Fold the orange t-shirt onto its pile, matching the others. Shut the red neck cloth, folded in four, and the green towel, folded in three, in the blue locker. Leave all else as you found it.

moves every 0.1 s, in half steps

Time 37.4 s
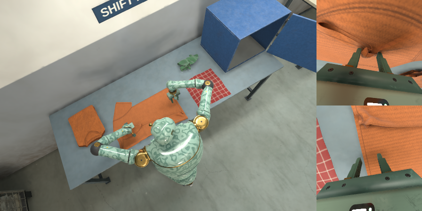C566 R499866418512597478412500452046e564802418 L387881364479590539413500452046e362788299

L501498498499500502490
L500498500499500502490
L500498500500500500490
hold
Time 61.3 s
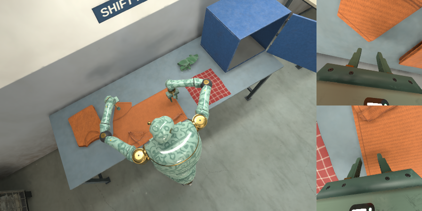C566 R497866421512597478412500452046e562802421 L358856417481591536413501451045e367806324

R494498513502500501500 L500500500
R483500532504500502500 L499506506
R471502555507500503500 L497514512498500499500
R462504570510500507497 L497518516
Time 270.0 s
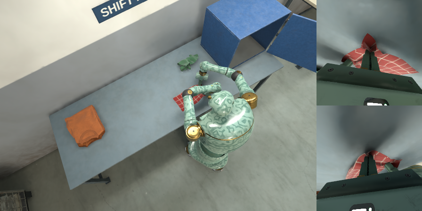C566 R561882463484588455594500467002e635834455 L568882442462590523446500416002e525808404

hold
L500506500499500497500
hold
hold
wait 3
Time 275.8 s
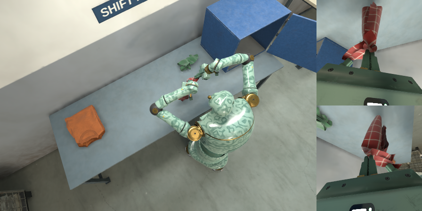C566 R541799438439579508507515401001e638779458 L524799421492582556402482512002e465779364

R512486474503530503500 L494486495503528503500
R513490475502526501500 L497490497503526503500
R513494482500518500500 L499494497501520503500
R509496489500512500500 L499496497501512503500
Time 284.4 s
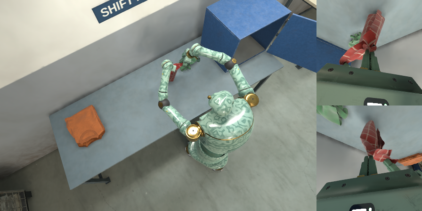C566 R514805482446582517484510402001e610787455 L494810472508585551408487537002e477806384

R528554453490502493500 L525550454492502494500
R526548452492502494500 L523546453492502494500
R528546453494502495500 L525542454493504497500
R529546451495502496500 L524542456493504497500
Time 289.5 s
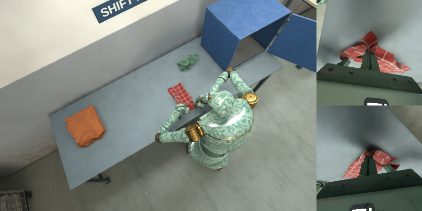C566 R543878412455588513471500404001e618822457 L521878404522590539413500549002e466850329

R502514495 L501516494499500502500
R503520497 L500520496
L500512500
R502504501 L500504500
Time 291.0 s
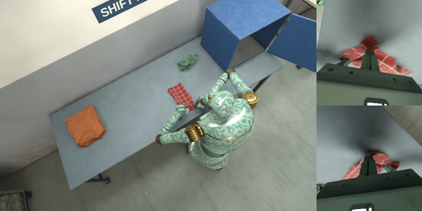C566 R544882411454588514471500404001e618825456 L522882403521590539413499549002e467852326

hold
hold
R503502499500500500510 L498502495500500500510
R505502498500500500508 L497502492500500500511
R506500496 L498502490
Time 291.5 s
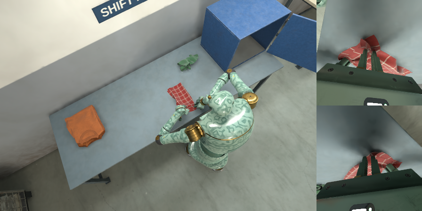C566 R545882411454588513471500404009e619825456 L521882402521590539413499549013e467851325

R505500498 L500502491500500500507
R505500498501500498504 L498502490
R505500498501500498509 L498502490497500501506
R505500498 L498502490
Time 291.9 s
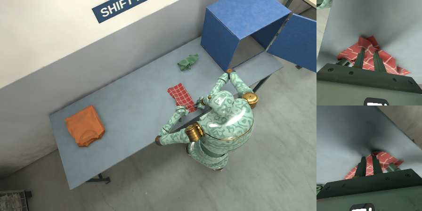C566 R545882410455588514471500404018e619825456 L521882400521590539413499549026e466850323

R507500499500500500505 L500502491500500500507
R508500497 L498502490
R506500496500500500504 L498502490500500500506
R505500498 L498502490
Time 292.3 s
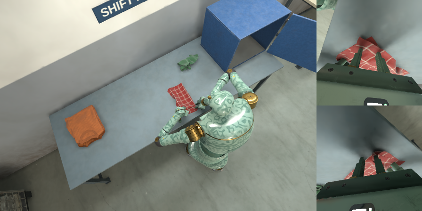C566 R547882410454588514471500404027e620826456 L521882399521590539413499549039e466850321

R505500498500500500504 L500502491498500499507
R505500498 L500500489
R503500497 L500500489
R503498497
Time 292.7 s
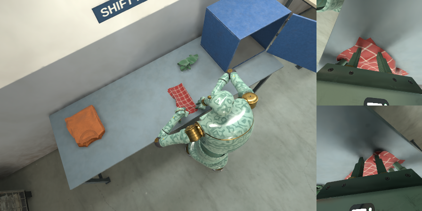C566 R548882410454588514471500404032e620826457 L520882396521590539413500549046e465849320

R503496499
R500488500 L500496500
R501480498 L499492502
R501484498
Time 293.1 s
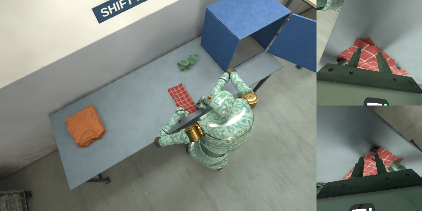C566 R548880409454588513471500404031e620824457 L520881397521590539413500549046e465848320

hold
hold
hold
hold
R498490510500496500500 L491496509500502500500
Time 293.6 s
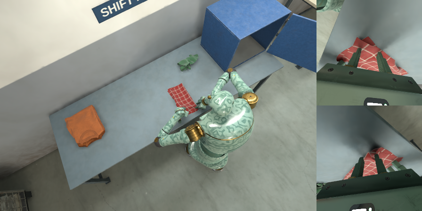C566 R548879410454588513472500404031e620824457 L520881397521590538413500549046e465848320

R494482524501492498503 L481492522
R488476536500486496500 L471484535497506501500
R483474543499480493500 L468478541497510503500
R478474543499474493500 L474474539496516505500
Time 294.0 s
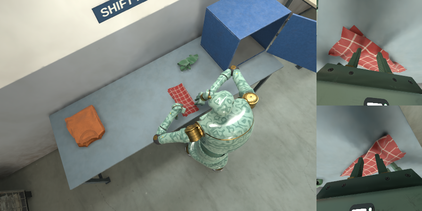C566 R545874418457590508484501401034e624818459 L514878404522591535416499554046e463846325

R480476539500472491504 L479470532494520504500
R480480535500470489500 L483468528494522504500
R481484533500470489500 L485470524493524506500
R482488531500470489500 L485480524493524506500
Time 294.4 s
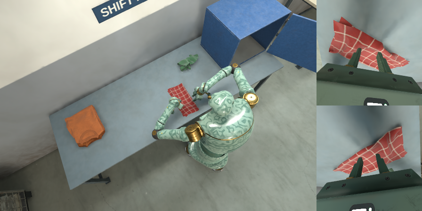C566 R540871425464593499506501400038e624811460 L510872410524593526426500568046e461841335

R482494531500470489504 L487488525492522507500
R481498529501470487500 L486494527493520510500
R483500528504472486500 L485498528492520512500
R483500528507472485500 L485498528492520512500
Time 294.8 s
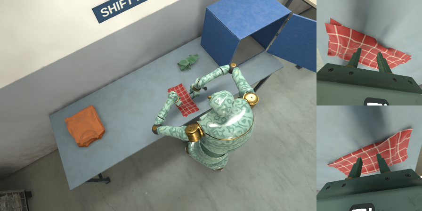C566 R536870432474596493527500404042e620809460 L507871416521596517438499579046e461838345

R481502527506472487503 L488498527492520512500
R481502522506474487500 L488498526492520512500
R483502519506476487500 L491498525492518512500
R487502514504482491500 L494500517494512508500
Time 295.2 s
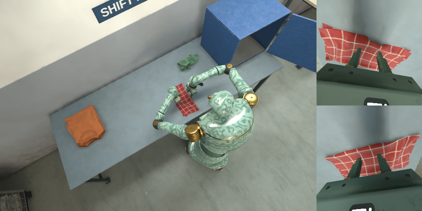C566 R533871436485599493545500411045e612808458 L504871422514599509450500586046e463835354

R492502507502488495500 L497500512496508505500e509500519
R497500503 Le507504510
hold
hold
hold
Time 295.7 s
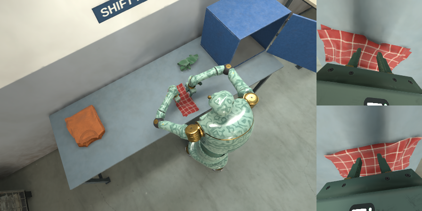C566 R532871437487599493548500412045e609808457 L504871423513599507452500588046e464835357

R500512496
R500526489
R501536487
R502538486
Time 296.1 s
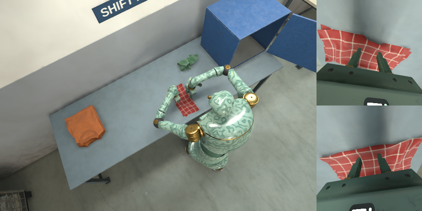C566 R532876435487599493548500412045e609811456 L504871423513599507452500588046e464835357

R501536487502498501500
R500530491
R501518494500500500500
hold
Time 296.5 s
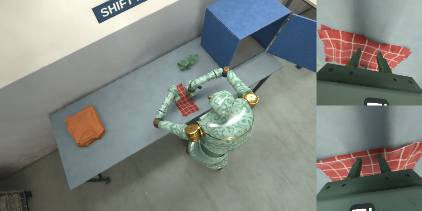C566 R532882433487599493549500413045e608815456 L504871423513599507452500588046e464835357

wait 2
R500500500
R500502500
hold
R503502499
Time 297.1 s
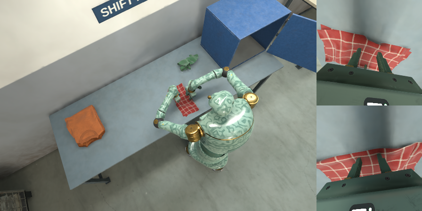C566 R532883434487599493549500413045e608815456 L504871423513599507452500588046e464835357

R503504499
R500504500
R502504501
R507504503
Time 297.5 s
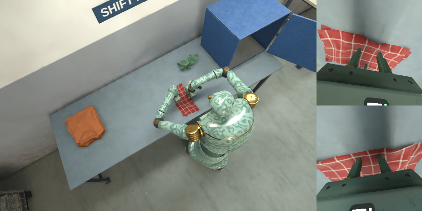C566 R532883434487599493549500413045e608816456 L504871423513599507452500588046e464835357

R513504506
R516504507
R518504508
R520502509
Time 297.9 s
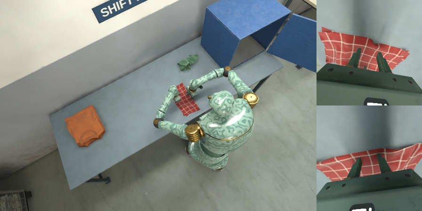C566 R535883435487599493549501413045e611816457 L504871423513599507452500588046e464835357

R519502511
R520504509
R520504509
R522502510
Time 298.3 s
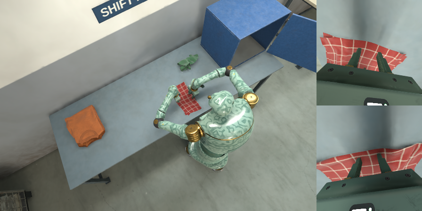C566 R538883437487599493549501413045e615815458 L504871423513599507452500588046e464835357

R520504509
R516504507
R513504506
R509504504
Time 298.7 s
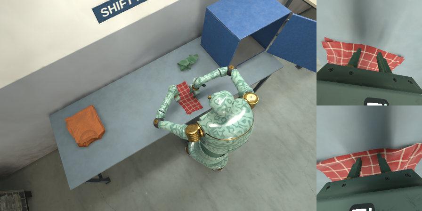C566 R542883439487599493549501413045e619815459 L504871423513599507452500588046e464835357

hold
R504502500
hold
hold
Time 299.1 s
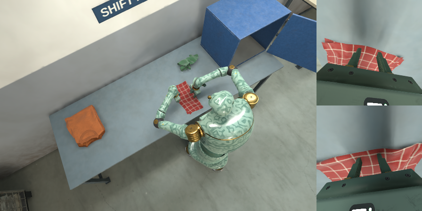C566 R542883439487599493549500413045e619815459 L504871423513599507452500588046e464835357

hold
L509504504
L520512509
L530520511
L534526513499500502500
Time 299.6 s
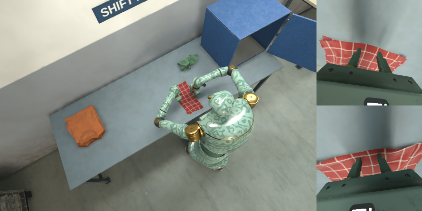C566 R542883439487599493549500413045e619815459 L508873425513599507452500588046e466837359

L534532513
L531534510
L524528506
L517524506
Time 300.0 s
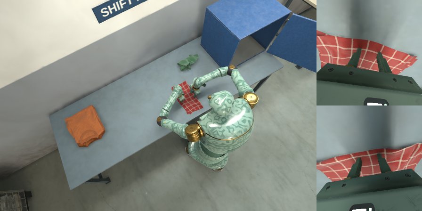C566 R542883439487599493549500413045e619815459 L514880427513599507452500588046e471841362

L510514502
hold
hold
hold
R501504498 L500500500
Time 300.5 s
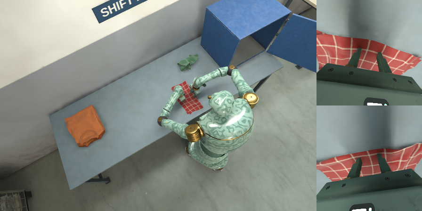C566 R542883439487599493549500413045e619815459 L515882427513599507452500588046e472843362

R501506498 L500504500
L500506500
L500508500
L500508500
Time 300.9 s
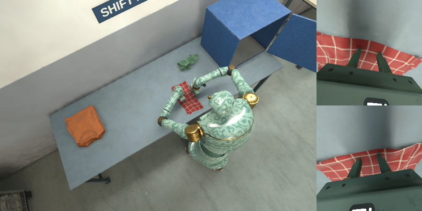C566 R542883439487599493549501413045e619815459 L515883427513599507452500588046e472843362

R501508498 L501508498
hold
L500508500500500500500
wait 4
L501506498498500499500
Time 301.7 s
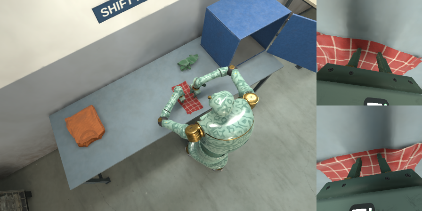C566 R542883439487599493549501413045e619815459 L515883427512599508452499588046e472844362

hold
R501506498500500500496 L500508500498500499495
hold
R500508500
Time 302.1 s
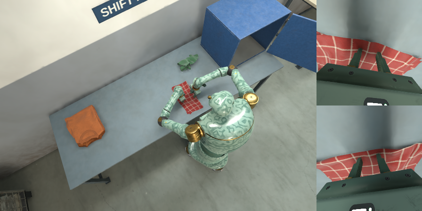C566 R542883439487599494549501413042e619815459 L515883428513599507452500588041e472843362

hold
R500508500500500500495 L501506498498500499495
L501508498
R500508500500500500495 L501508498500500500496
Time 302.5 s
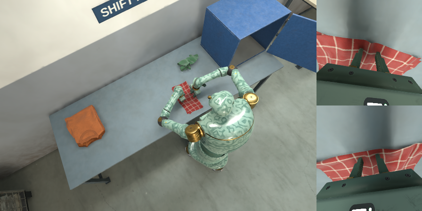C566 R542883439487599493549501413033e619815459 L515883427512599507452500588033e472843362

hold
R501508498500500500494 L501508498498500499494
hold
R500508500498500499495 L498508499498500499495
